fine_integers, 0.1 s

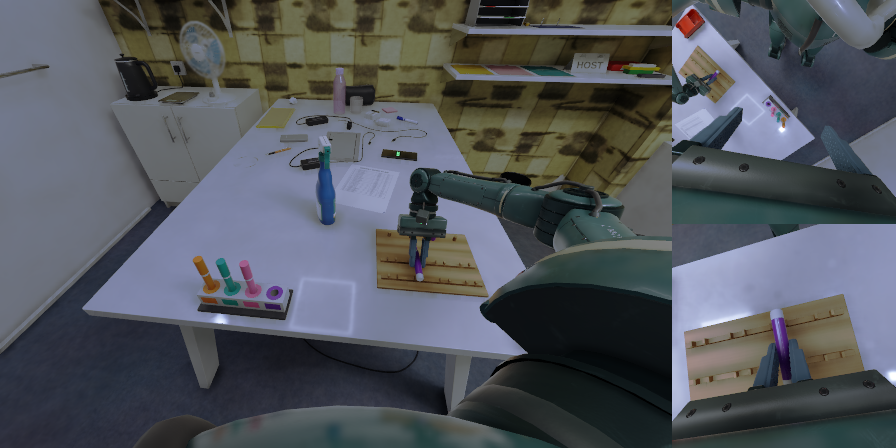R 387 -446 36, -41 28 -87, 58 82 -1, 15. L 288 -31 613, 0 0 -100, 0 100 0, 110. Base. Head -30 41. Camera 103 -42 555, 66 -37 -66, -49 -87 0
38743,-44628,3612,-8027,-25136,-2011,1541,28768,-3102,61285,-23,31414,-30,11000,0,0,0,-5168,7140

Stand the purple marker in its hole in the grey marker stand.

38975,-43850,7854,-7962,-25987,-2002,18,28705,-3058,61305,-24,31408,-35,11000,0,-3,0,-5164,7141
